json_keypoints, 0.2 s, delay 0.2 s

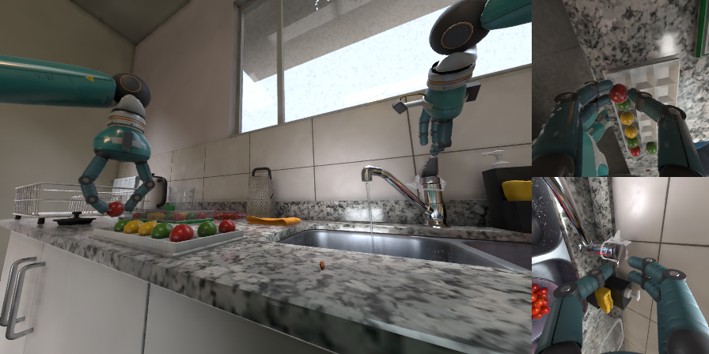R 717 -111 372, 82 0 -57, 57 -1 82, 21, tips 0 -20 145, 12 19 147, -12 19 147. L 327 456 229, 0 0 -100, 96 -28 0, 20, tips 0 19 145, 12 -18 146, -12 -20 147. Base. Head 29 -9. Camera 165 41 228, 86 48 15, 49 -87 0
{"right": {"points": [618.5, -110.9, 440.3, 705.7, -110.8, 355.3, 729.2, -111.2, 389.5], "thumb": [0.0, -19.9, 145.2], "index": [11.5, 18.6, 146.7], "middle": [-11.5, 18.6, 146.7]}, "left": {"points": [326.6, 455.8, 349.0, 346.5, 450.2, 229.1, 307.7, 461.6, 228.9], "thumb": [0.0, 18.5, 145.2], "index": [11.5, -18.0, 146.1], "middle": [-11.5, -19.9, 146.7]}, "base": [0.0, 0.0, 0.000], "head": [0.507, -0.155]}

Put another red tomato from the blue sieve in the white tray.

{"right": {"points": [618.6, -110.7, 440.3, 705.8, -110.6, 355.2, 729.4, -111.1, 389.6], "thumb": [0.0, -19.6, 145.2], "index": [11.5, 18.3, 146.3], "middle": [-11.5, 18.3, 146.3]}, "left": {"points": [327.4, 455.6, 346.1, 339.8, 452.2, 226.1, 315.8, 459.3, 226.0], "thumb": [0.0, 14.5, 143.9], "index": [11.5, -15.1, 146.1], "middle": [-11.5, -16.1, 145.7]}}
